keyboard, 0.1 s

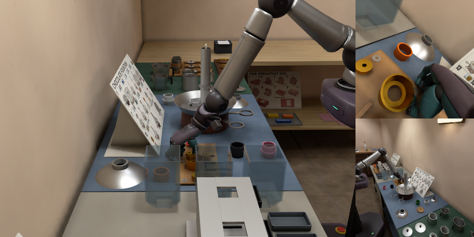R 8 638 1129, -3 100 -1, -98 -3 -18, 14, tips 17 27 106, 17 68 108, 7 44 74, -10 40 66, -22 39 59. Base. Camera 642, 0 39 92, 100 1 0

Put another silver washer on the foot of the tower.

> f1
